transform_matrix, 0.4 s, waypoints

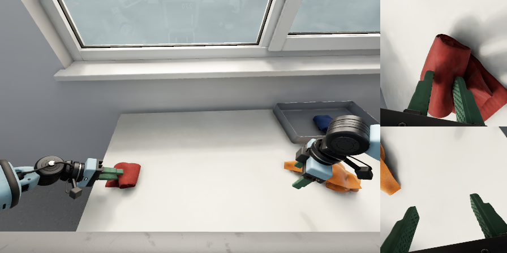R 373 -356 902, 0 0 -100, -87 49 0, 70. L 417 287 805, 24 -72 -65, -21 61 -76, 28. Base. Head 0 48. Camera 156 0 1379, 67 0 -74, 0 -100 0
right matrix: -0.488 -0.873 0.000 0.373 -0.873 0.488 -0.001 -0.356 0.001 0.000 -1.000 0.902; gripper: 0.070
left matrix: -0.949 -0.209 0.235 0.417 -0.315 0.613 -0.724 0.287 0.007 -0.762 -0.648 0.805; gripper: 0.028
base: 0.000 0.000 0.000
head: 0.000 0.837

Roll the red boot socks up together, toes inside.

right matrix: -0.487 -0.873 0.000 0.372 -0.873 0.487 -0.001 -0.356 0.001 0.000 -1.000 0.902
left matrix: -0.949 -0.213 0.233 0.411 -0.315 0.616 -0.722 0.303 0.010 -0.758 -0.652 0.808
head: 0.000 0.836
